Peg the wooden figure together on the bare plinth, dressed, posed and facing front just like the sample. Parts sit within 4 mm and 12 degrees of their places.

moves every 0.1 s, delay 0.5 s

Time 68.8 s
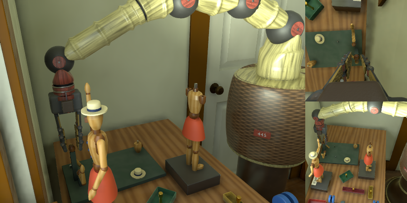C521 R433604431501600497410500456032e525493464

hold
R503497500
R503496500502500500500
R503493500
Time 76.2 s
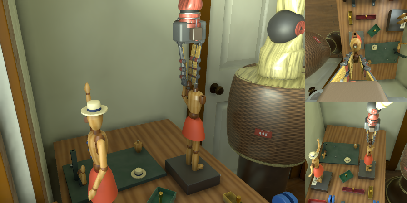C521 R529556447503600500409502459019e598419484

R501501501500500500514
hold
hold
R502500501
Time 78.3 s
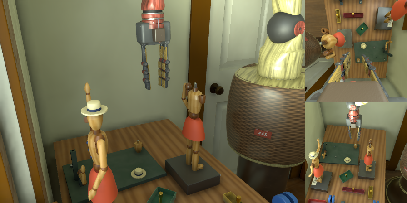C521 R500555439503600501409503458039e577427476

R460530488500500502500
R462532488500499502500
R463533489
R464535489500499503500
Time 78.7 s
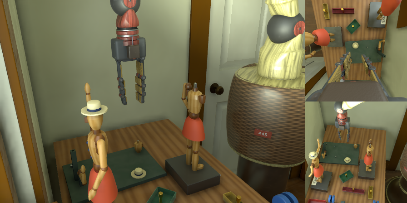C521 R481566434503600501410503457039e561439470

R465536490
R468537490
R471539492
R476538493
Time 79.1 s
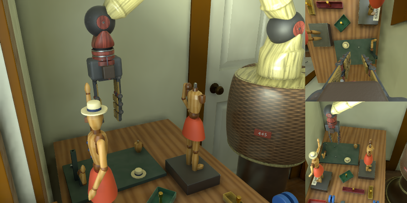C521 R464579430502600502410502457039e546455464

R483535495500499502500
R490528497
R496520499
R499511500
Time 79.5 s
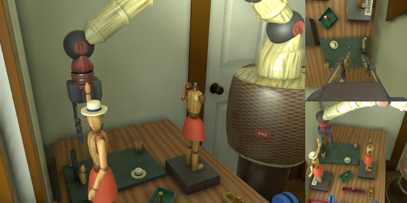C521 R447597425501600502410502456039e532480459

hold
hold
R502498501
hold
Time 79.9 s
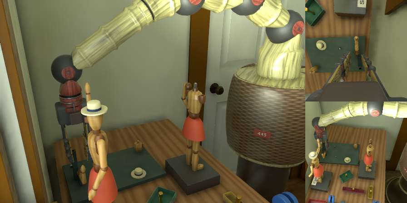C521 R440610423500600503411501455039e528492458

R502502501
R502508501
R503515502
R503517503
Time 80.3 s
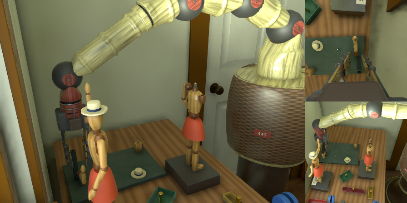C521 R440613423499600502411500455039e527495458

R502515502500500500492
R502511502
R502506501
hold
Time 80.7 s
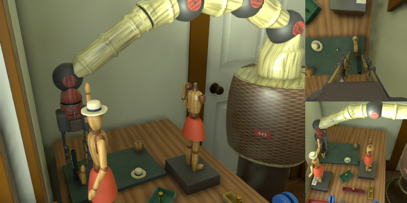C521 R440615423499600502411500455039e527496458

hold
R502498500500500501479
hold
hold
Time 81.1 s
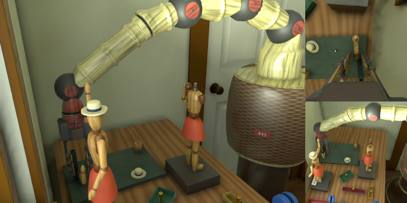C521 R440623424500600503411501455038e526501457

hold
hold
hold
hold
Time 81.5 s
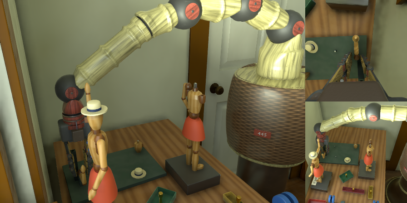C521 R440623424499600502411500455028e526501457

R502497501499500498500
R502495502499500497500
R501491502
R501487501
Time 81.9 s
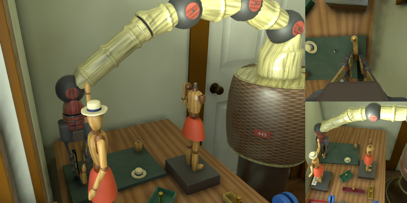C521 R440623424498600502411500455019e526501457

R502484500
R502485500
R501490500
R501495500
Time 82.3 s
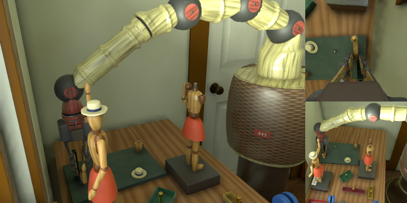C521 R440623424501600501411501455019e525502458

hold
hold
R502497501
hold
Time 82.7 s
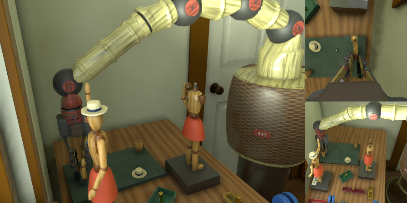C521 R440618424501600501411501455019e526499458

R503497501
R503496501
hold
hold
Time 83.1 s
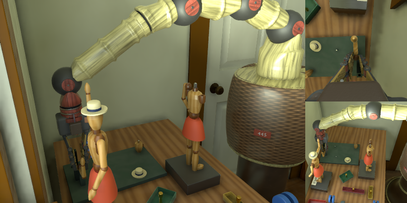C521 R440618424501600502411502455019e526499458

hold
hold
R503487501
R505475501
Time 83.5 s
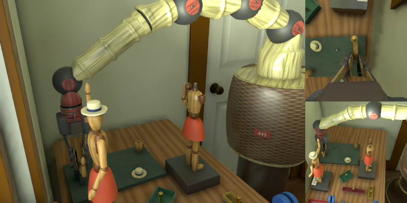C521 R440617424501600501411502455019e526498458

R511460499
R520455497
R528453496
R533455496500501499500
